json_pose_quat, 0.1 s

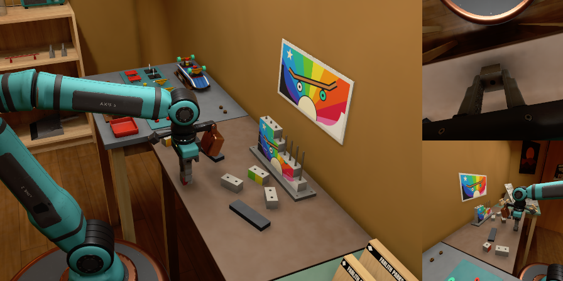R 345 -119 30, 0 0 -100, 17 98 0, 29. Camera -141 -1042 801, 45 72 -53, 85 -53 0
{"arm": {"position": [0.345, -0.119, 0.030], "rotation": [0.001, -0.088, -0.996, 0.000], "gripper": 0.029}}

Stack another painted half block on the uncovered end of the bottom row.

{"arm": {"position": [0.348, -0.122, 0.041], "rotation": [0.001, -0.103, -0.995, 0.000], "gripper": 0.000}}
